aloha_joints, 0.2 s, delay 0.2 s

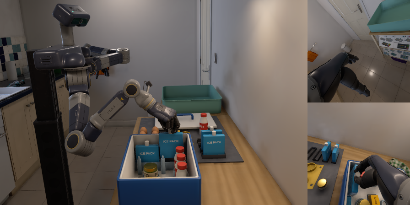R joints 83 45 -53 112 44 -87 30, 454 -412 203, 20 22 -95, 86 -50 7, 9, tips 15 34 124, 24 56 126, 6 59 124, -10 43 56, -22 42 51. L joints 42 98 80 99 -62 -101 -90, 162 628 273, 0 0 -100, -71 -71 0, 96, tips 15 12 123, 21 -106 124, 4 -106 125, -13 -107 122, -28 -104 102. Torso joints 640. Base. Camera 236 -1447 612, 14 95 -27, 99 -16 -4
[0.725, 1.711, 1.394, 1.734, -1.086, -1.770, -1.579, 1.00, 0.015, 0.012, 0.123, 0.021, -0.106, 0.124, 0.004, -0.106, 0.125, -0.013, -0.107, 0.122, -0.028, -0.104, 0.102, 1.457, 0.792, -0.921, 1.948, 0.777, -1.526, 0.523, 0.09, 0.015, 0.034, 0.124, 0.024, 0.056, 0.126, 0.006, 0.059, 0.124, -0.010, 0.043, 0.056, -0.022, 0.042, 0.051, 0.640, 0.000, 0.000, 0.000]

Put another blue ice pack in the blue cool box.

[0.726, 1.710, 1.395, 1.734, -1.085, -1.770, -1.579, 1.00, 0.015, 0.012, 0.123, 0.021, -0.106, 0.124, 0.004, -0.106, 0.125, -0.013, -0.107, 0.122, -0.028, -0.104, 0.102, 1.465, 0.773, -0.934, 1.945, 0.762, -1.512, 0.511, 0.00, 0.018, 0.052, 0.118, 0.022, 0.046, 0.122, 0.005, 0.051, 0.120, -0.010, 0.042, 0.056, -0.021, 0.042, 0.051, 0.641, 0.000, 0.000, 0.000]
